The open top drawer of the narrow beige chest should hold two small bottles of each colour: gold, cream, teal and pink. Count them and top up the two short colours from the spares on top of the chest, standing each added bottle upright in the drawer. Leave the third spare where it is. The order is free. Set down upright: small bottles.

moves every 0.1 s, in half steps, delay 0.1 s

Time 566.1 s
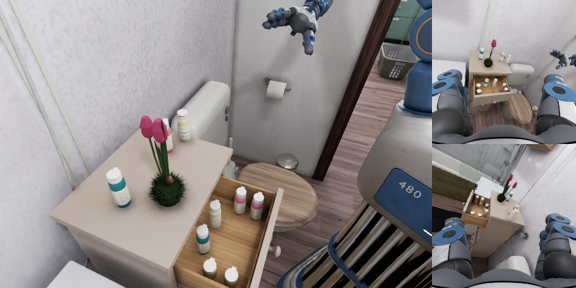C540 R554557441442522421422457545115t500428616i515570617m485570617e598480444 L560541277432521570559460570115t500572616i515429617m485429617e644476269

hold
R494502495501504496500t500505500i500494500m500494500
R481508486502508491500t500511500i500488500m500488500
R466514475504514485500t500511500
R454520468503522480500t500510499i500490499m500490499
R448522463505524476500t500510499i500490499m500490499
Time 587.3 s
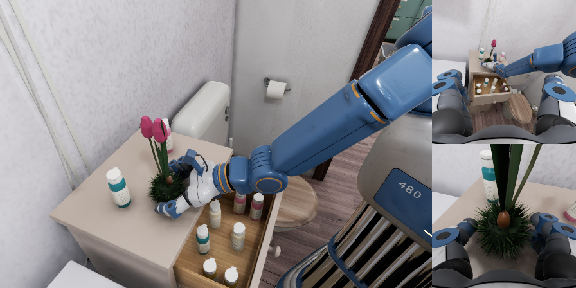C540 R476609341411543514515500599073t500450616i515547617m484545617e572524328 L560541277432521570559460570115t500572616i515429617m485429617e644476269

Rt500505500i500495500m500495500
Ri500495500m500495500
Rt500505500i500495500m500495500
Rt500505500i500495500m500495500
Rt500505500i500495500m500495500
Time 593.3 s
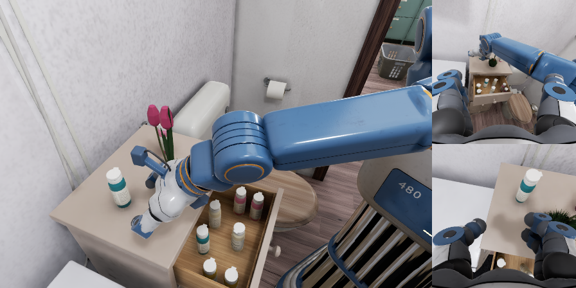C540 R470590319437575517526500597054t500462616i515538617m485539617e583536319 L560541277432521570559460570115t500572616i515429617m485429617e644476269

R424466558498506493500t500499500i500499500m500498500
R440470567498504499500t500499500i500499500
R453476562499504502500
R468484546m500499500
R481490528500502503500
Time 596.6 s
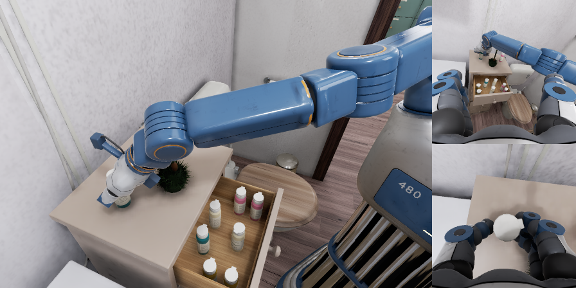C540 R450600337441579520532500595026t500475615i515524617m485524618e557545344 L560541277432521570559460570115t500572616i515429617m485429617e644476269

R507462480500496500500i500496498e511482486
R516444469500494500500e519470472
R533442460500488500500e543456450
R558456459500482500500e570444427
R580470463501476498500e588436423
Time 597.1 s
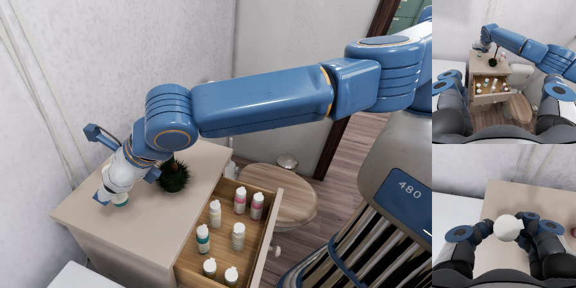C540 R454590330440579516527500596026t500476615i515524617m485524617e562538337 L560541277432521570559460570115t500572616i515429617m485429617e644476269

R595486474501472498500e588420439
R598498489500468497500e579410462
R599514504501466496500e559400492
R589522514502468497500e529390524
R575524516502474497500e500396550
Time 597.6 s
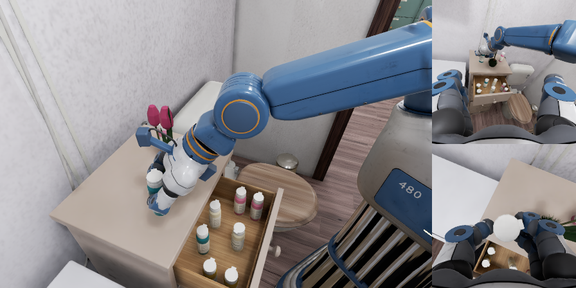C540 R478587324439579499499501600026t500476615i515524617m485524617e583515323 L560541277432521570559460570115t500572616i515429617m485429617e644476269

R561520516501478498500e486420555
R555524516502478497500e500458527
R563536522502476497500e529510474
R573546522501472498500e546544445
R563558520500474500500
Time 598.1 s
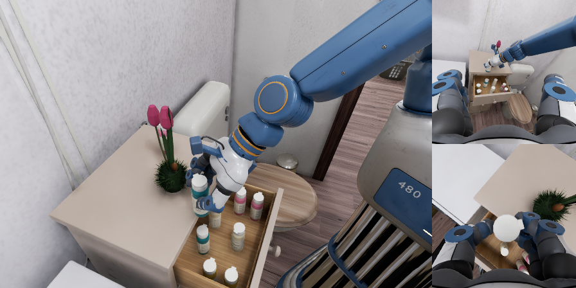C540 R499596329443581485474500597026t500476615i515524617m485524617e588503326 L560541277432521570559460570115t500572616i515429617m485429617e644476269

R545574516500482500500
R523578512500490500500
R509572504
R503554500500498500500
R503534500
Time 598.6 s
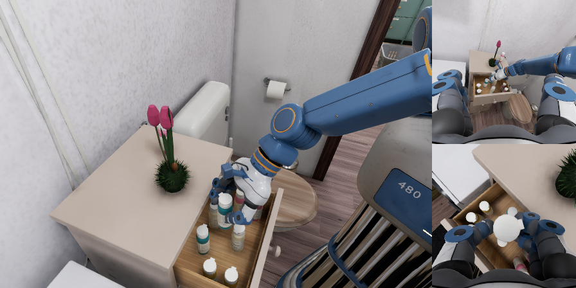C540 R507614332445581478463500593026t500476615i515524617m485524617e589518319 L560541277432521570559460570115t500572616i515429617m485429617e644476269

R502516501
hold
hold
hold
hold
hold
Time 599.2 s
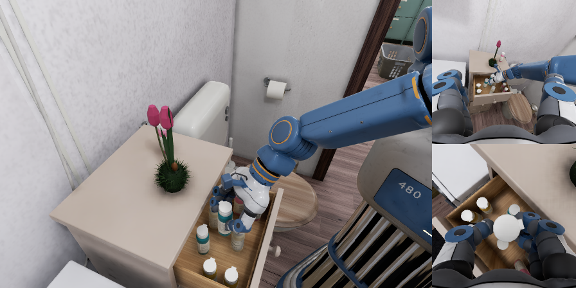C540 R507619332445581478462500593026t500476615i515524617m485524617e588523318 L560541277432521570559460570115t500572616i515429617m485429617e644476269

hold
hold
R501516498
R501538498
R502560501
R500574500
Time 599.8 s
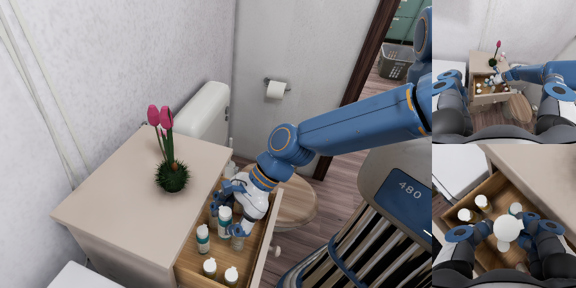C540 R507624331445581478462500593026t500476615i515524617m485524617e588526318 L560541277432521570559460570115t500572616i515429617m485429617e644476269

R500574500
R502566501
R503552500
R502538501i499497499m501496498
R502524501
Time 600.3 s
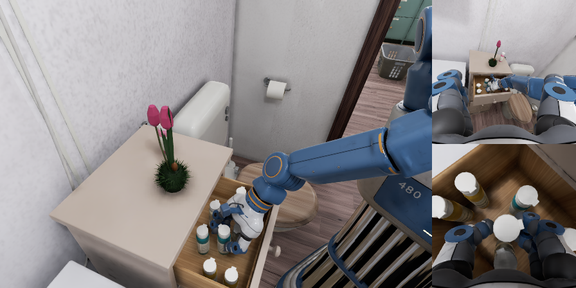C540 R507643331445581478462500593026t500476615i515524617m485524617e585544318 L560541277432521570559460570115t500572616i515429617m485429617e644476269

R502516501t500504499i500498499m501497499
Rt500501500i500499500m500499500
R500500500t500499500i500501500m500501500
Rt500499500i500501500m500501500
Rt500498500i500502500m500502500
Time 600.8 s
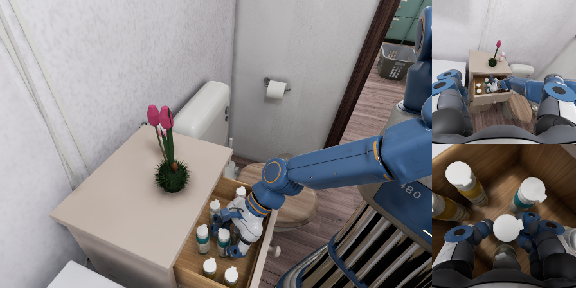C540 R507645331445581478462500593028t500474616i515525617m484525617e585546318 L560541277432521570559460570115t500572616i515429617m485429617e644476269

Rt500497500i500503500m500503500
Rt500494500i500506500m500506500
Rt500494500
hold
hold
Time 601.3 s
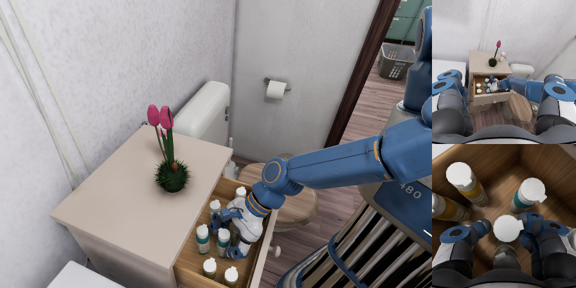C540 R507645331445581478462500593040t500468616i515530617m484530617e585546318 L560541277432521570559460570115t500572616i515429617m485429617e644476269

hold
hold
R502488501
R502472501
R500450500e506460495
R500432500e508444496
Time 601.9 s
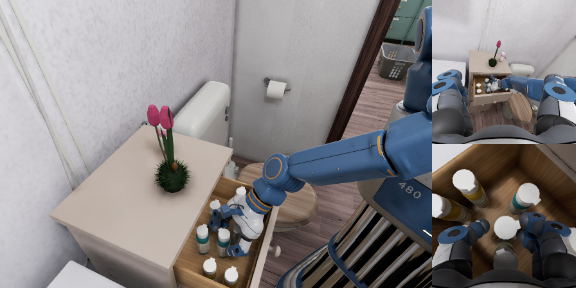C540 R507641331445581478462500593041t500467616i515531617m484531617e586544318 L560541277432521570559460570115t500572616i515429617m485429617e644476269

R500418500e508428499
R502412501e506418505
R506408499e512418507
R512408494t500497500i500503500m500503500
R522410491t500491500i500509500m500509500
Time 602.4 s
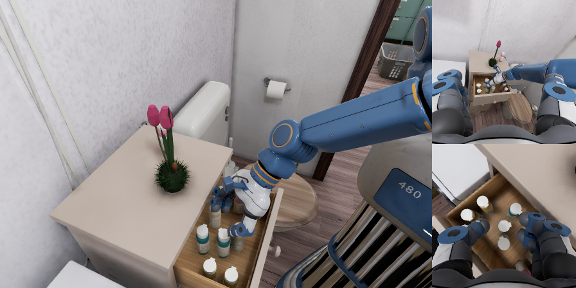C540 R508618331445581478462500593041t500467616i515531617m484531617e589524318 L560541277432521570559460570115t500572616i515429617m485429617e644476269

R531414488t500491500i500509500
R534426488
R532440487
R526458489
R516472495
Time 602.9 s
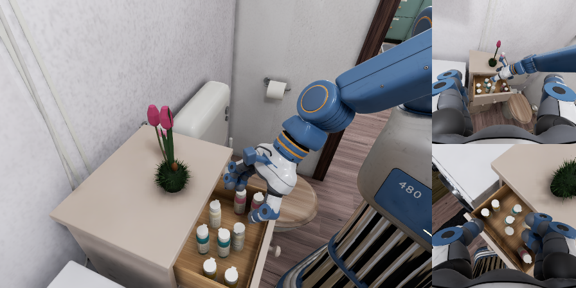C540 R516598327445581478462500593058t500459616i515540617m484540617e599503321 L560541277432521570559460570115t500572616i515429617m485429617e644476269

R507486498
hold
hold
hold
hold
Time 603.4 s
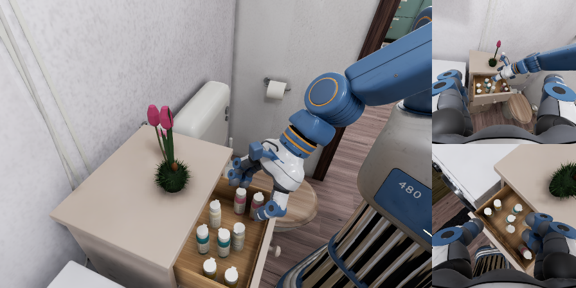C540 R518595327445581478462500593059t500458616i515540617m484540617e602499322 L560541277432521570559460570115t500572616i515429617m485429617e644476269

hold
hold
hold
hold
hold
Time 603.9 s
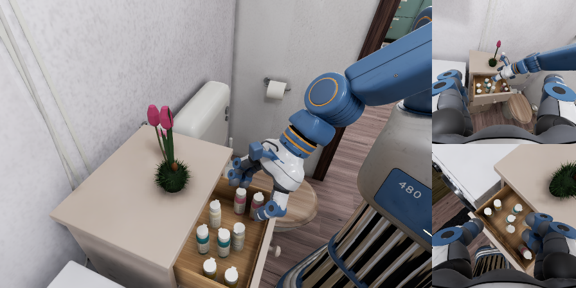C540 R518595327445581478462500593059t500458616i515540617m484540617e602499322 L560541277432521570559460570115t500572616i515429617m485429617e644476269

done
